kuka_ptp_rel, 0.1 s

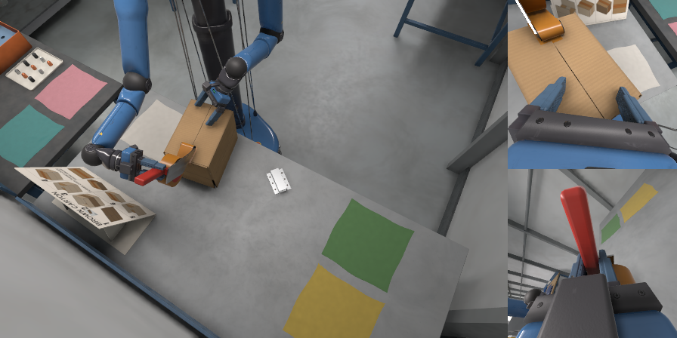R joints 23 27 74 -97 93 146, 634 -207 326, 36 92 -13, 62 -34 -71, 26. L joints -33 -14 128 25 -76 147, 351 -69 222, 26 -66 -70, -93 -37 0, 94. Torso joints 798. Base. Camera 1106 80 1239, -43 1 -90, 13 99 -5

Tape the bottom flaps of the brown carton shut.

R: PTP_REL {A1 0.12, A2 1.11, A3 -3.18, A4 0.14, A5 0.29, A6 0.10}
R: GRIP(0.4)
